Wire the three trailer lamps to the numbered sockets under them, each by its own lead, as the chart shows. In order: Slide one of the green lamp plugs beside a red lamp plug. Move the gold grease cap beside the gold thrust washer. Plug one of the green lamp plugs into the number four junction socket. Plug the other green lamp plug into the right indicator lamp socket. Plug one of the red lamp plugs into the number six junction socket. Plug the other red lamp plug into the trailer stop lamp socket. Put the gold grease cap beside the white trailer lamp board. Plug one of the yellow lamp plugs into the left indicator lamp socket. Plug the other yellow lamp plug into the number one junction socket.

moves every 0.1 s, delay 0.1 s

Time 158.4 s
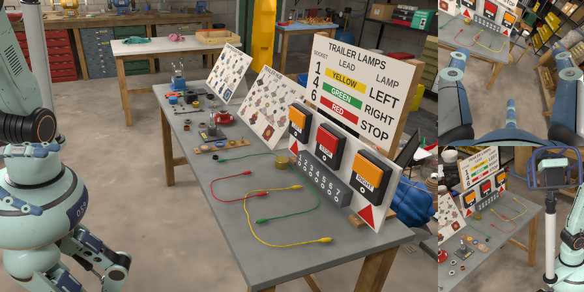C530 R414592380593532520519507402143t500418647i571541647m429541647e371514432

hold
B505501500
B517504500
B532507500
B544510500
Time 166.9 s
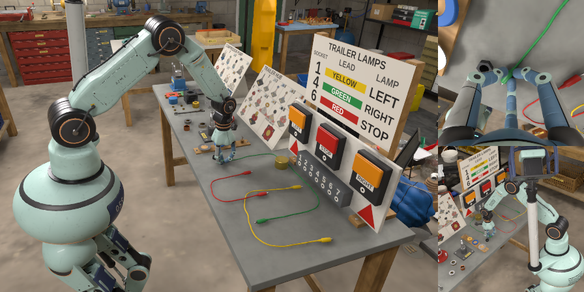C530 R506680525500600500557500418010t500486647i509507645m489508645e460548495

R498499476499468500500
R498500473500465500500
R499500471500463500500
R501500469499462500500
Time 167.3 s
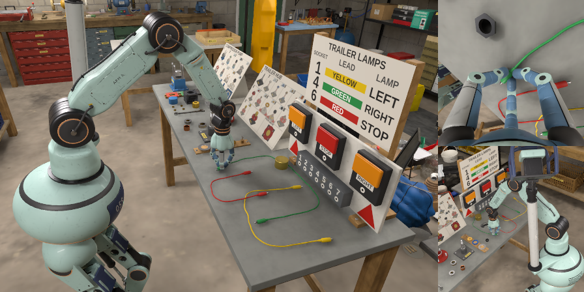C530 R505680514500600500590500457010t500486646i509507645m489508645e460545489

R503501468499461500500
R504500468499461500500
R506500468500462500500
R508500469500464500500
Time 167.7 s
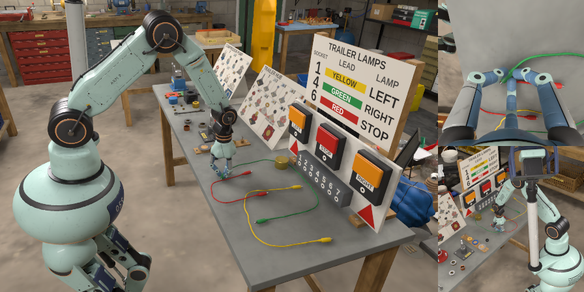C530 R507680499500600500599500514010t500486646i509507645m489508645e462544482

R509501472499470499500
R510501474499476499500
R509502477500486500500
R507502481
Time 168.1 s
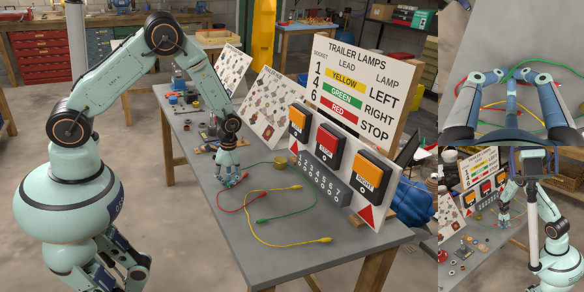C530 R511680488500600500588500548010t500486646i508507645m489508645e464544476

R504501489
R502501497499500500500
hold
hold
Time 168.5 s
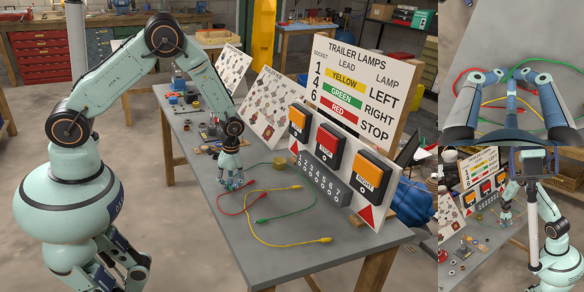C530 R512680485500600500587500549010t500487646i508507645m489508645e464545474

Ri500496499
Rt500503499i500497500m502498499
Rt500501500i500499500m501499500
R500500501t500499500i501501500m499501500
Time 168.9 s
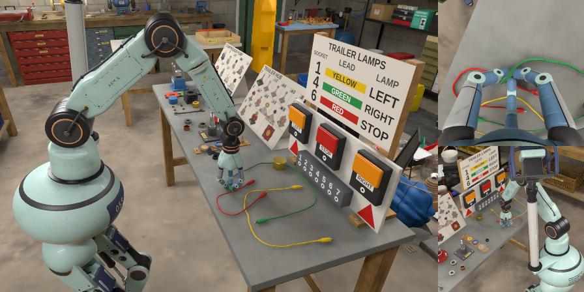C530 R512680485500600500587500549010t500486647i509507645m489508645e464544474

R500497501t500497500i503502500m497502500
R500493501t500495500i505503500m495503500
R500487500t500492500i510504501m493503501
R500483500i511504502m494502501
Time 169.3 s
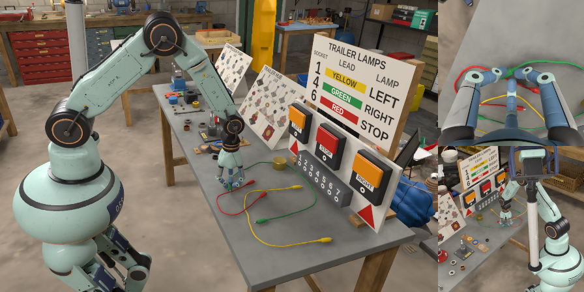C530 R512677485500600500587500549020t500481647i513510645m485510646e462542474

R500482500i507502502
R500484500m497500501
R500490500
Ri500499500
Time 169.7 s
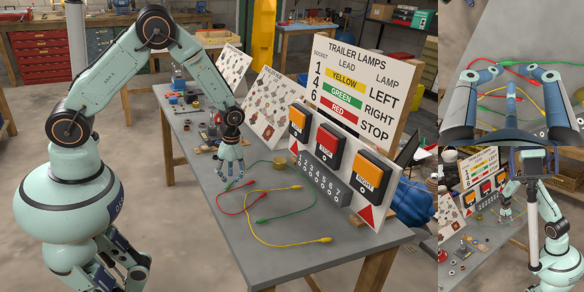C530 R512670485500600500587500548030t500477647i520512647m481511647e459539473

hold
hold
R507494506501501498500t500489500i510506500m490506500
R517488513502502496500t500478500i519511500m481512500
R528487521503502496500m482511500
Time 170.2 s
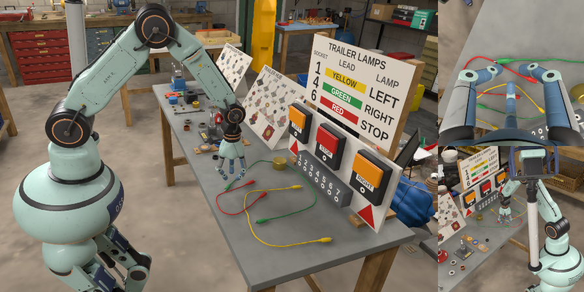C530 R516668488503600501588497547047t500468647i527516647m473515647e458538474

R536490527504502496500
R541492531504503495500
R541493531503503494500
R540495530503502495500
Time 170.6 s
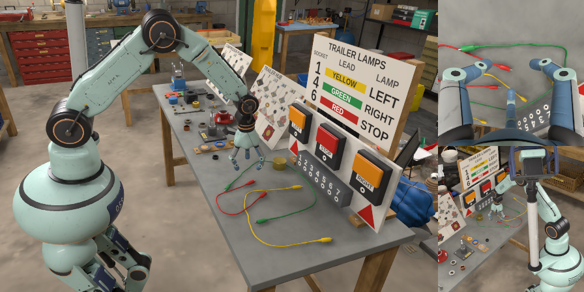C530 R533664501510599506589489543074t500455647i539522647m462522647e463544478

R541497531504502495500
R542500530504502494500
R541502529503502494500
R536504526503503495500
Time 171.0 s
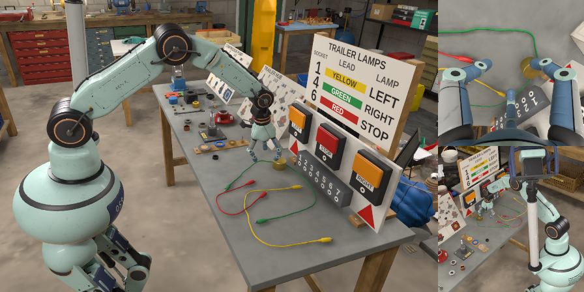C530 R551664514517598510590481540074t500455647i539522647m461523647e470556484

R530506521503502495500
R521508515503501496500
R513508508502501497500
R506506503
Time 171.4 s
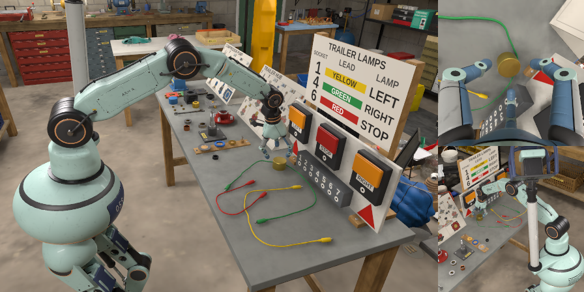C530 R561667521522597513590475537074t500455647i539522647m461523647e474565487

R502502501
hold
hold
R500505498
R501511497
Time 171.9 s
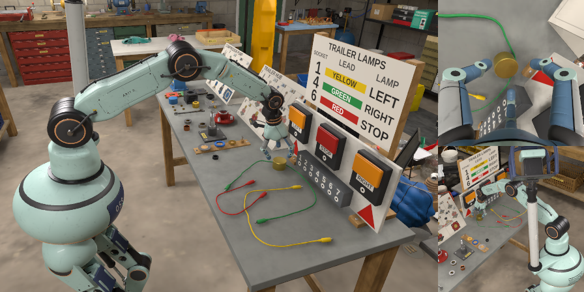C530 R562668521523597513589474536074t500455647i539522647m461523647e475566487

R502515497
R502517498
R501516499
R500513500
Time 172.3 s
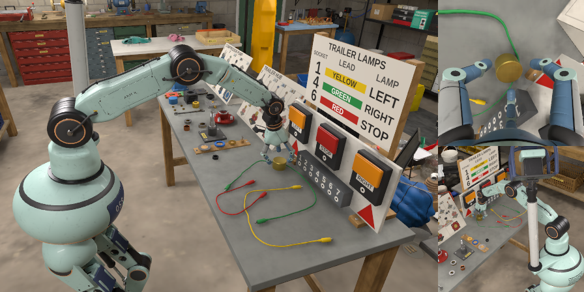C530 R562675520522597513590474537074t500455647i539522647m461523647e476570488

hold
R500502500
hold
hold
Rt500505500i496497500m504497500
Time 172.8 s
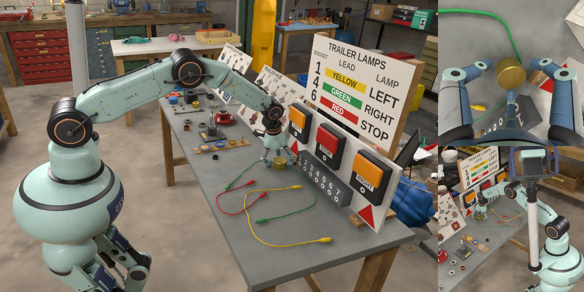C530 R562677520523597513589474536074t500455647i539522647m461523647e477571488

hold
Rt500505500i495498500m505497500
Rt500505500i495498500m505497500
Rt500505500i495498500m505497500
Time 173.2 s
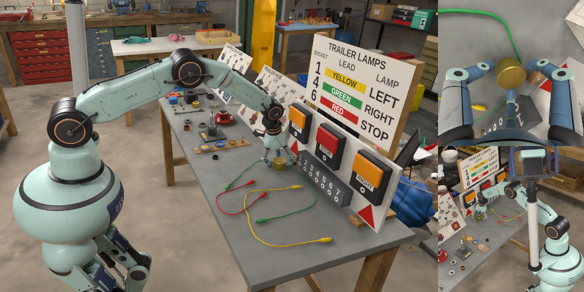C530 R562677520523597513589474536063t500461647i534520647m466520647e477571488

Rt500506500i495497500m505497500
Rt500506500i495497500m505497500
Rt500506500i495497500m505497500
Rt500501500i495497500m501500500
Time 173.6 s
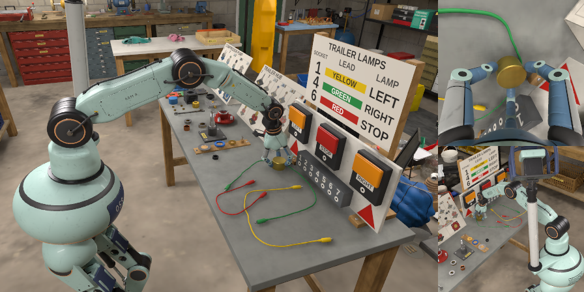C530 R562677520523597513589474536053t500466647i529517647m470517648e477571488

Rt500504498i495497498m506497498
Rt500508497i490494496m512493496
Rt500513496i486491494m516491494
hold
Ri486493495
hold
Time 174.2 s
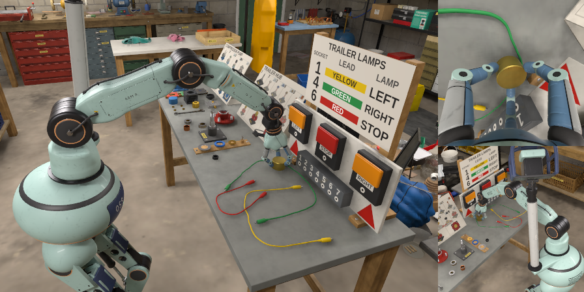C530 R562677520523597513589474536050t500468646i529516646m471516647e477571488

hold
R500496501500503500500
R500492503500506500500
R499490510500507500500
R499490517500508500500
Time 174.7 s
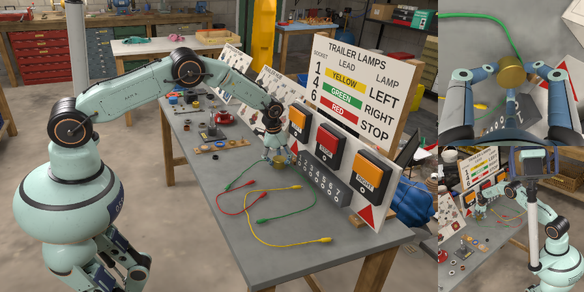C530 R562675521523597511591474531050t500468646i528517646m471516647e476570489

R500493525500510500500
R500497531500510500500
R500502528500510500500
R501505522500509499500
